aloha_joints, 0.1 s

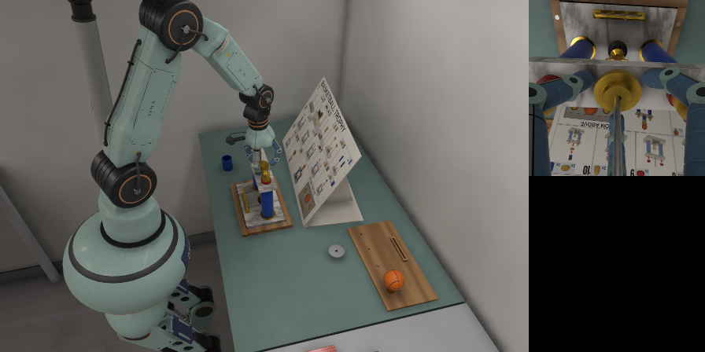R joints -28 19 122 -6 33 -30, 348 187 190, 0 0 -100, 46 89 0, 57, tips 0 -35 146, 33 18 146, -31 18 147. Torso joints 291. Base. Camera 173 -779 1010, 14 73 -66, 97 -22 -4
[-0.480, 0.331, 2.133, -0.103, 0.569, -0.526, 0.40, 0.000, -0.035, 0.146, 0.033, 0.018, 0.146, -0.031, 0.018, 0.147, 0.291, 0.000, 0.000, 0.000]

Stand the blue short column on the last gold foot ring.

[-0.483, 0.285, 2.124, -0.096, 0.624, -0.533, 0.40, 0.000, -0.035, 0.146, 0.032, 0.018, 0.146, -0.031, 0.018, 0.147, 0.291, 0.000, 0.000, 0.000]
